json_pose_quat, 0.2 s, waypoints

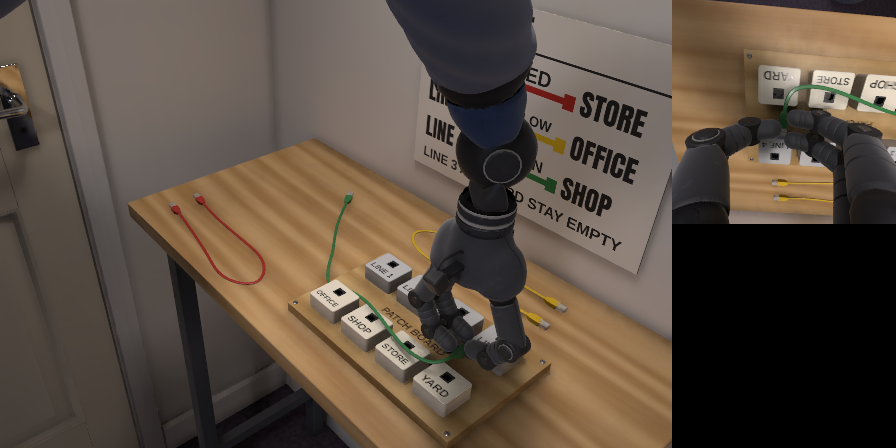R 379 -839 54, -1 0 -100, 63 78 -1, 4, tips 0 -14 159, 15 13 160, -15 11 161. Base. Camera -202 -790 605, 82 15 -55, 19 -98 1
{"arm": {"position": [0.379, -0.839, 0.054], "rotation": [0.004, -0.335, -0.942, 0.001], "gripper": 0.004, "thumb": [0.000, -0.014, 0.159], "index": [0.015, 0.013, 0.160], "middle": [-0.015, 0.011, 0.161]}, "base": [0.000, 0.000, 0.000]}

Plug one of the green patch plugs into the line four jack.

{"arm": {"position": [0.381, -0.847, 0.049], "rotation": [-0.004, -0.335, -0.942, 0.002], "gripper": 0.000, "thumb": [0.000, -0.008, 0.156], "index": [0.015, 0.007, 0.157], "middle": [-0.015, 0.007, 0.158]}}
